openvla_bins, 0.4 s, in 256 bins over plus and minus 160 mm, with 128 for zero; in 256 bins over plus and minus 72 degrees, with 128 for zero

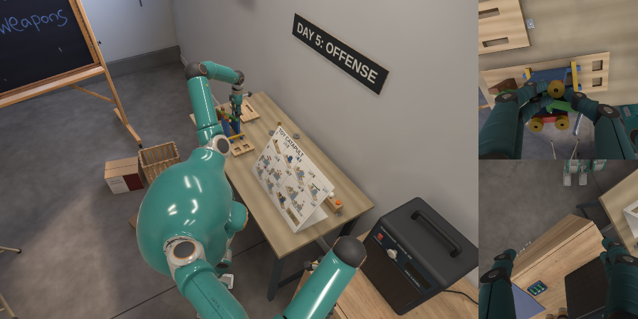R 252 366 830, 0 66 75, 12 -75 65, 126, tips 0 -75 146, 12 74 147, -12 74 147. L -12 -257 1601, -1 64 77, 28 74 -61, 16, tips 0 16 144, 12 -21 147, -12 -14 144. Base. Camera 1204, -1 -66 -75

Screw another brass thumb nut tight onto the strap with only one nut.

128 128 128 128 128 128 255 128 128 128 128 128 128 128 128 128 128 128 128 128 141 143 0 128 127 128 128 130 127 128 129 128 128 128 128
